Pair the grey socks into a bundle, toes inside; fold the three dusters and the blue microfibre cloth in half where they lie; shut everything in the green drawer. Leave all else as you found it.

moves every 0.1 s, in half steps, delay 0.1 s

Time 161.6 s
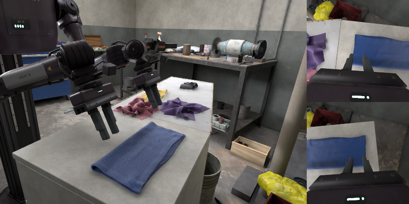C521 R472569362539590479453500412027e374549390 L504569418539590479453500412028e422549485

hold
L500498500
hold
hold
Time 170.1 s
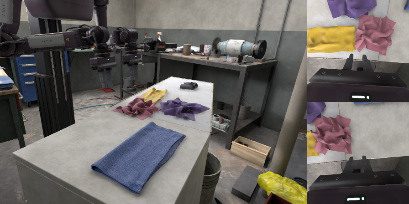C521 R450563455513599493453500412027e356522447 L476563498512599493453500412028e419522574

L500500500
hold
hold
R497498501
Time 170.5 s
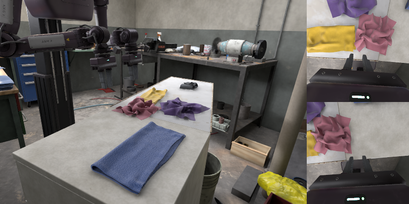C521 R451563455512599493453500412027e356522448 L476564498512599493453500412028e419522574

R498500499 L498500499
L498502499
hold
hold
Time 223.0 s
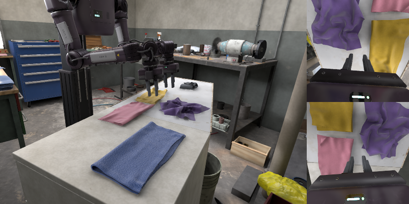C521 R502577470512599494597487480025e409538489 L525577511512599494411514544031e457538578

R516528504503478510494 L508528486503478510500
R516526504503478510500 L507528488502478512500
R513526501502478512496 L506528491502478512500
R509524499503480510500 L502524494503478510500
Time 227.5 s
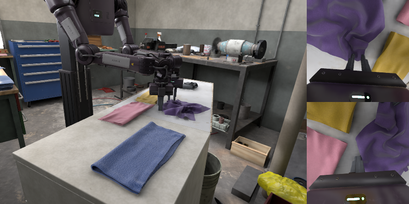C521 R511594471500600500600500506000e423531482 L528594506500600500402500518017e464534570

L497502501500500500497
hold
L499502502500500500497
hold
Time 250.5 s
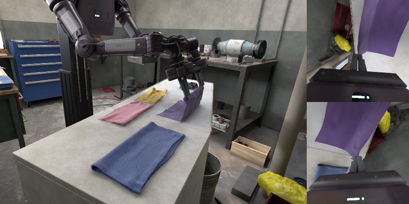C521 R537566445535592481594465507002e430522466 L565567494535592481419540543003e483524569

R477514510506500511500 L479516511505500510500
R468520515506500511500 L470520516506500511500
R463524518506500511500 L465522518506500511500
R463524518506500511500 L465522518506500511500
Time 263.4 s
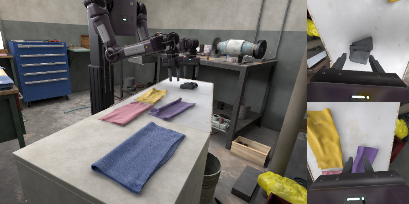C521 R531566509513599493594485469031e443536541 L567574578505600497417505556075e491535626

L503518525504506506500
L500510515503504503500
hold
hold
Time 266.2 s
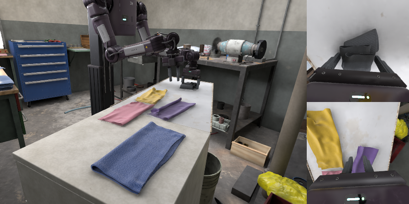C521 R531566509513599493594485469031e443536541 L569594583500600500420500560107e495535632

hold
L498498499500500500497
hold
L497498501500500500497
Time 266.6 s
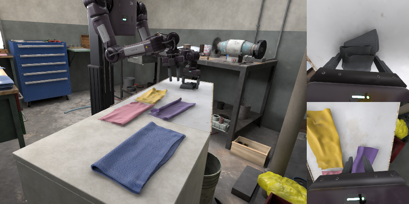C521 R531566509513599493594485469031e443536541 L569594583500600500420500560101e495535631

hold
L497498501498500499497
hold
L497498501501500498497
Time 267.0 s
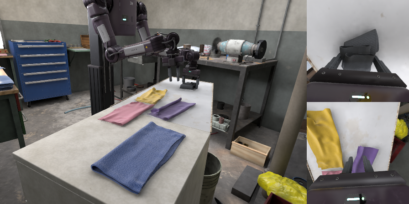C521 R531566509513599493594485469031e443536541 L569594583500600500420500560095e495535631

hold
L497500501500500500497
hold
L498498499500500500497
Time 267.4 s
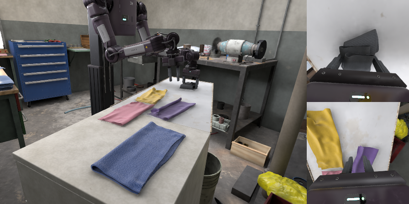C521 R531566509513599493594485469031e443536541 L569594583500600500420500560089e494535632

hold
L497498501500500500497
L499498502
L498498499500500500497
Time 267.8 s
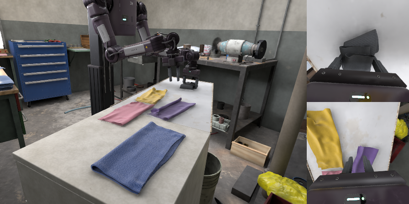C521 R531566509513599493594485469031e443536541 L569594583500600500420500560083e494535632

L498498499
L497498501500500500497
hold
L497498501500500500497
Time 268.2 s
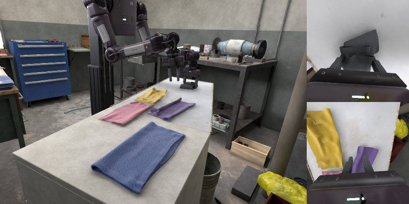C521 R531566509513599493594485469031e443536541 L569594583500600500420500560077e495535632

hold
L498498499500500500497
hold
L498498499500500500497
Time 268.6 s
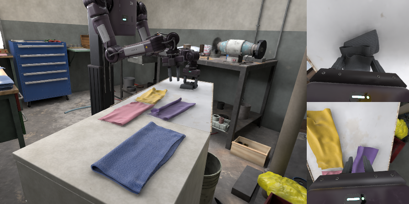C521 R531566509513599493594485469031e443536541 L569594583500600500420500560071e495535632

hold
L499498502500500500497
hold
L497498501501500498497
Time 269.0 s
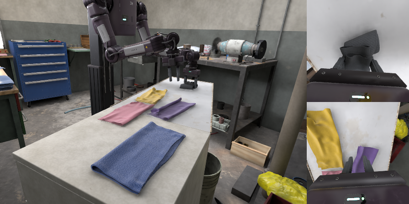C521 R531566509513599493594485469031e443536541 L569594583500600500420499560066e495535631

hold
L497498501500500500497
hold
L498498499498500499497
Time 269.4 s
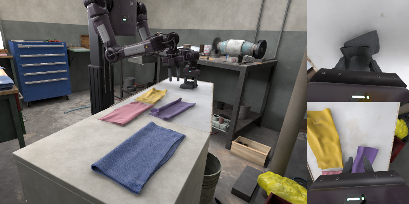C521 R531566509513599493594485469031e443536541 L569594583500600500420500560060e495535632

hold
L497500501500500500497
hold
L497498501500500500497
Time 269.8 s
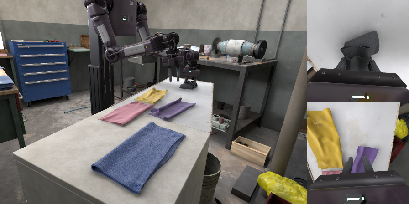C521 R531566509513599493594485469031e443536541 L569594583500600500420500560054e494535632

hold
L497498501500500500497
hold
L498498499500500500497
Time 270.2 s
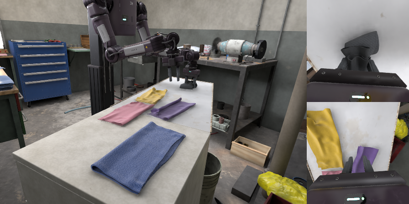C521 R531566509513599493594485469031e443536541 L569594583500600500420500560049e494535632

hold
L497500501500500500497
hold
L499498502500500500497
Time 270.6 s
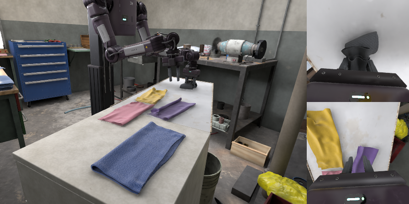C521 R531566509513599493594485469031e443536541 L569594583500600500420500560043e494535632

hold
L498498499500500500497
hold
L498500499500500500497
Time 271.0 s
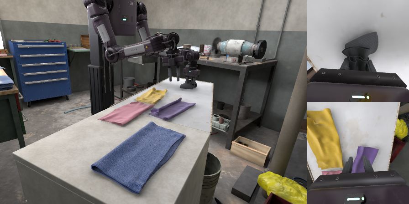C521 R531566509513599493594485469031e443536541 L569594583500600500420500560039e495535631

hold
L497498501501500498497
hold
L497500501500500500500
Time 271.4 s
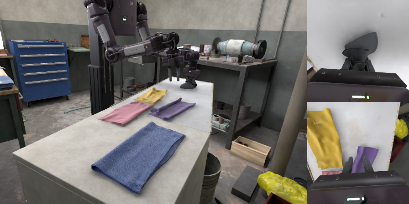C521 R531566509513599493594485469031e443536541 L569594583500600500420500560034e495535632

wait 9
L499500502
hold
hold
hold
L497498501500500500497
hold
L497500501
hold
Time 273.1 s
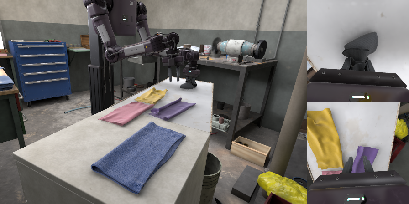C521 R531566509513599493594485469031e443536541 L569594583500600500420500560034e495535632

L497500501500500500497
hold
L497500501500500500497
hold
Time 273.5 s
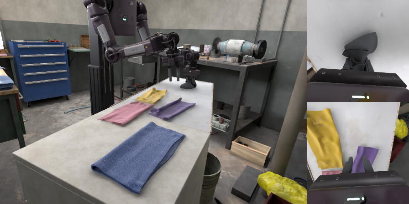C521 R531566509513599493594485469031e443536541 L569594583500600500420500560028e495535632

L497500501500500500497
hold
L498498499500500500497
hold
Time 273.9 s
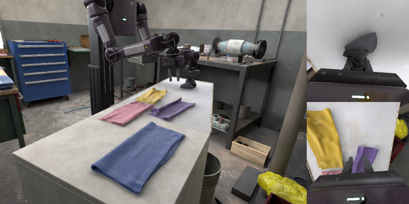C521 R531566509513599493594485469031e443536541 L569594583500600500420500560025e495535632

L500500500500500500497
hold
L497500501500500500497
hold
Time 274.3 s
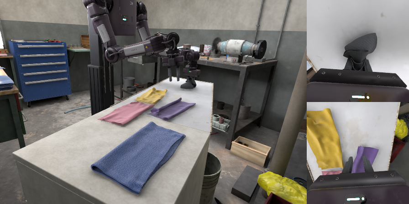C521 R531566509513599493594485469031e443536541 L569594583500600500420500560023e495535632

hold
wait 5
L497482501
L497466501
L496456499499500497497
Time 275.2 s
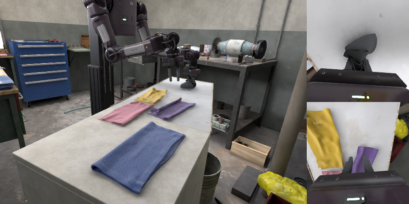C521 R531566509513599493594485469031e443536541 L569592583500600500420500560022e494535631

L494452498
L488450497498498495500
L483446500495494491500
L473442502494494489500
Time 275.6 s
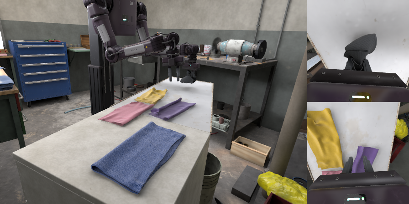C521 R531566508513599493594485469031e443536541 L567581583503600499419503559021e491536629

L467440502494494489500
L458436503494494489500
L455438504495494491497
L471462502498496495500
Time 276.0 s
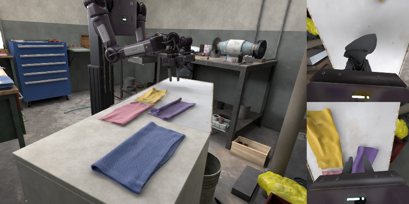C521 R531566509513599493594485469031e443536541 L560568583512599493417514555020e481538629

L491488501
hold
hold
hold
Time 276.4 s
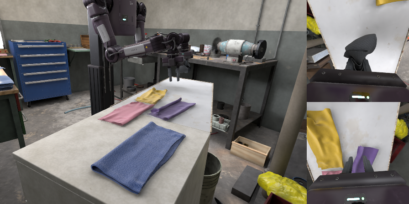C521 R531566508513599493594485469031e443536541 L557565584513599493417515554020e477539629

hold
hold
Le506502513
hold
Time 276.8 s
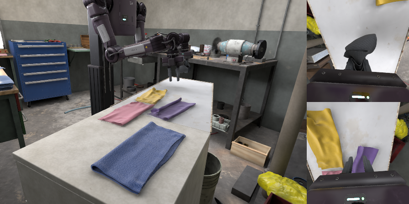C521 R531566509513599493594485469031e443536541 L557565584513599493417515554020e477539629

Le506502513
hold
hold
hold
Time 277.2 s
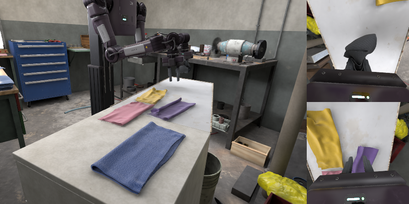C521 R531566509513599493594485469031e443536541 L557565584513599493417515554020e478539632

hold
B499500497
B497500494
B496499492
B496499490
B495499488
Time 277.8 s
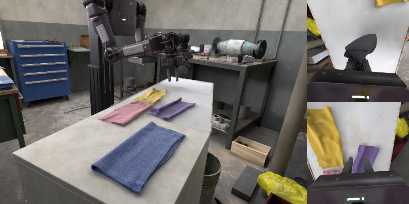C521 R528566507513599492594485468031e441536541 L556565582513599493418515555020e477539631

B494499486
B494499485
B493499484
B493499484
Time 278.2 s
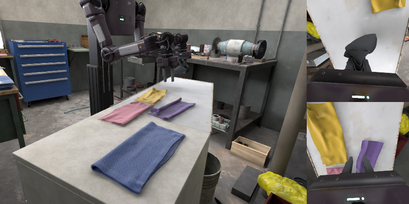C521 R522566504513599492592485464031e436536542 L553565577513599492420515558020e476539630

B493499484
B493499484
B493499484
B494499485
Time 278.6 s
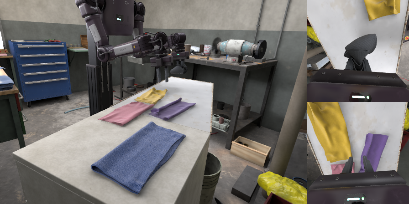C521 R514566500512599491590485460031e430536542 L548565572512599492423515562020e474539628

B494499487
B495499489
B496499491
B497499493
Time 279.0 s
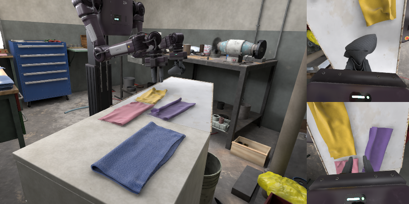C521 R507566498512599491589485456031e425536543 L544565568512599491426515565020e473539627

B498500495
hold
B499500498
B499499497
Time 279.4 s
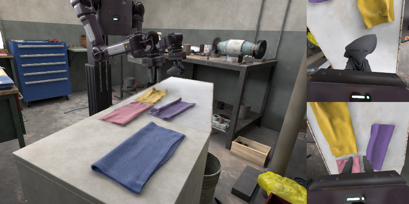C521 R504566497512599491588485454031e423536543 L543565567512599491427515567020e472539627

B498499495
B497499492
B495499490
B494499488
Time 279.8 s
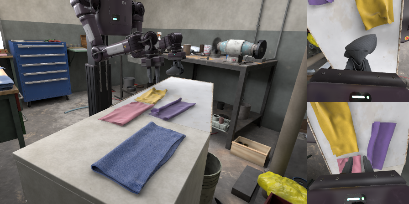C521 R502566496511599490587485453031e421536544 L541565565512599491428515568020e472539626

B494500486
B494499485
B493499484
B493499484
